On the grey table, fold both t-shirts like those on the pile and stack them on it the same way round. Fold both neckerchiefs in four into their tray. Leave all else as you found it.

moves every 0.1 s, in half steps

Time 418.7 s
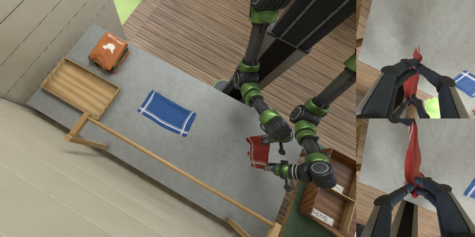C576 R620719278503599490400503499000t500490644i512505646m488505645e595709358 L620719247503599510400503499000t500509645i512497646m488496647e666709308

B500477500
B500470500
B500464500
B500458500
B500452501
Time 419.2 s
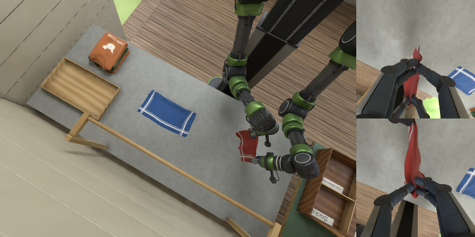C576 R604719287503599490400503499000t500490644i512505646m488505645e581709366 L604719256503599510400503499000t500509645i512497646m488496647e652709316

L500498500500498500500 B500446501
B500441500
B500437500
B501433500
B501430501
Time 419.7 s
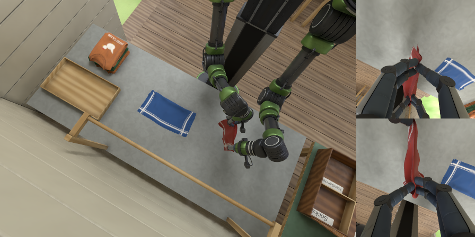C576 R577719303503599489400503499000t500490644i512505646m488505645e554709381 L577719272503599511400503499000t500508645i512497646m488496647e626709331

B500427501
B500425501
B500423500
B500423500
B500423500
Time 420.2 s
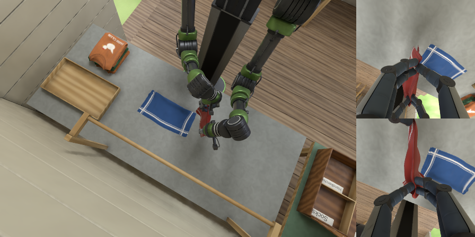C576 R543719322503599489400503498000t500490644i512505646m488505645e521709400 L543719291503599511400503498000t500508645i512497646m488496647e593709350

B500424501
B500425501
B500427500
B501429500
B501433500
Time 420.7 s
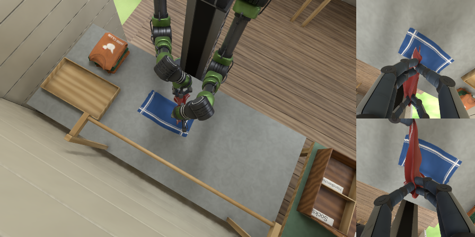C576 R510719341503599489400503498000t500490644i512505646m488505645e488709418 L510719310503599511400503498000t500508645i512497646m488496647e559709369

L500498500 B500437501
B500442500
B500446500
B500452500
B500457501
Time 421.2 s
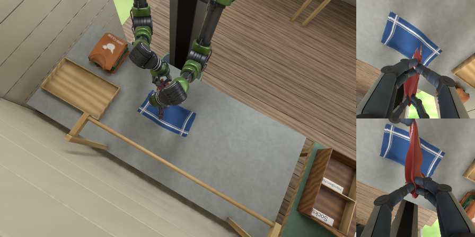C576 R486719354503599489400503498000t500490644i512505646m488505645e462709433 L486719323503599511400503498000t500508645i512497646m488496647e534709383

B500464501
B500470500
B500478500
B500484500
B500492500
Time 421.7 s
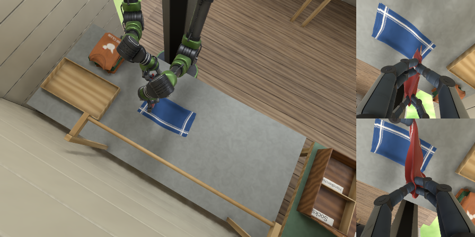C576 R475719361503599489400503498000t500490644i512505646m488505645e449709440 L475719330503599511400503498000t500508645i512497646m488496647e521709390

B501495496
B505494487
B509486472
B514478457
B518470444
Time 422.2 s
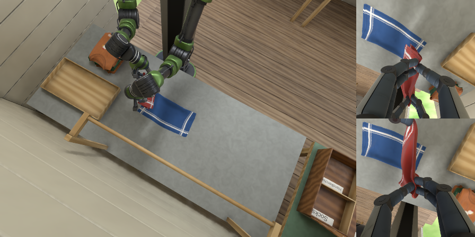C576 R458719363501599489400502507000t500490644i512505646m488505645e440709444 L455719332503599511400502507000t500508645i512497646m488496647e509709389

B521465434
B522462427
B523460423
B523460424
B521462427
